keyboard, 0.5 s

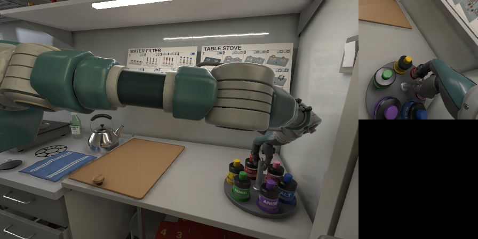R 296 322 565, -1 100 0, -24 0 97, 17, tips 14 30 125, 24 61 126, 6 62 125, -10 40 66, -21 39 60. Base. Camera 1303, 0 27 96, 100 0 0

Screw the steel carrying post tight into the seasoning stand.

> d1 s1 e16 x17 thumb 1 4 -2 index -1 -7 -1 middle 0 -5 -1 ring 0 0 -1 little 0 0 -1
